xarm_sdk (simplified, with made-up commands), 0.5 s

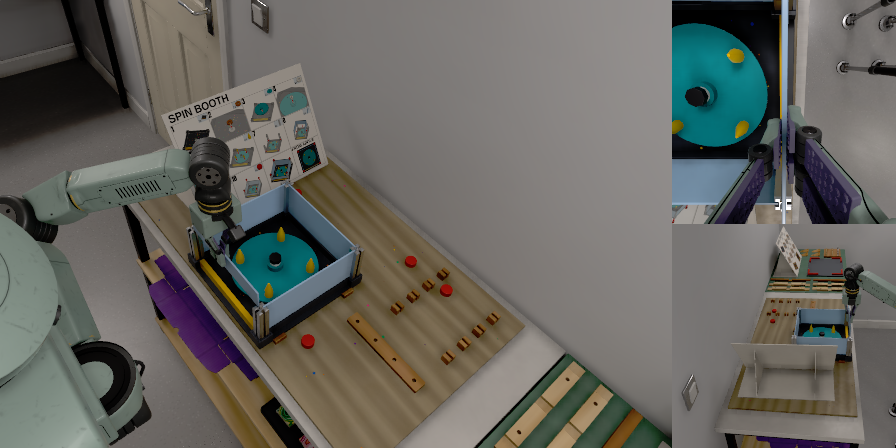R 546 165 175, 0 -2 -100, -100 0 0, 3. Base. Camera 240 -448 1023, 49 47 -74, 76 -64 9
arm.set_servo_cartesian([545.7, 165.2, 175.3, 179.9, -1.0, -89.8])
arm.set_gripper_position(22)
base.move(0.0, 0.0, 0.0)

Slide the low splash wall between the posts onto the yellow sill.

arm.set_servo_cartesian([545.9, 165.2, 167.2, 179.9, -1.0, -89.8])
arm.set_gripper_position(0)
